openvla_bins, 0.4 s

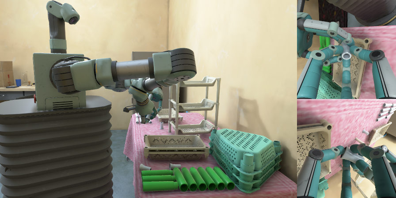R -2 101 1092, 16 60 78, 33 -78 53, 15, tips 0 -13 145, 15 8 146, -14 8 145. L 7 71 1109, -27 84 -48, -58 25 77, 17, tips 0 16 147, 14 -8 147, -15 -9 148. Base. Camera 459, 1 -98 -17

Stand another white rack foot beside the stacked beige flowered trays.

128 128 128 128 128 128 1 128 128 128 128 128 128 128 128 128 128 128 128 128 128 128 0 128 117 121 112 137 118 143 137 118 128 128 128
